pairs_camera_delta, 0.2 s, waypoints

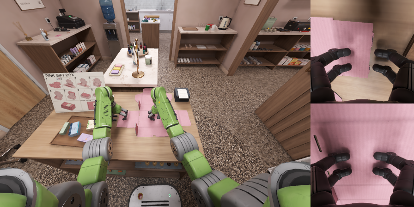R 20 114 795, 0 68 74, -100 2 -2, 44, tips 18 -30 130, 18 30 129, -18 30 130, -18 -31 130. L -262 113 781, 14 67 72, -99 12 8, 45, tips 18 31 131, 18 -30 131, -18 -30 131, -18 31 131. Base. Camera 657, 0 -69 -73

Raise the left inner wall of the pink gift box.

R: position x=+0 y=+7 z=+5 rotation rx=-0.5 ry=+0.0 rz=+0.0 grip=+3 thumb thumb_x=+0 thumb_y=+0 thumb_z=+1 index index_x=+0 index_y=+3 index_z=+3 middle middle_x=+0 middle_y=+2 middle_z=+2 ring ring_x=+0 ring_y=+0 ring_z=+0 | L: position x=+0 y=-1 z=+2 thumb thumb_x=+0 thumb_y=+0 thumb_z=+0 index index_x=+0 index_y=+1 index_z=+0 middle middle_x=+0 middle_y=+0 middle_z=+0 ring ring_x=+0 ring_y=+0 ring_z=+0 | base forward=+0 left=+0 turn_left=+0.0
